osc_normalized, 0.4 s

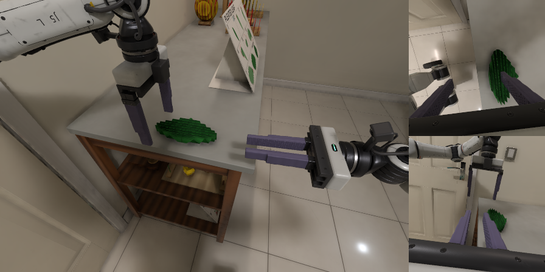R 424 -45 107, 9 99 -10, 100 -9 0, 30. L 466 186 106, 0 0 -100, 100 -9 0, 116. Base. Head 10 46. Camera 150 14 407, 69 12 -72, 17 -99 0

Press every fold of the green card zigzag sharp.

done
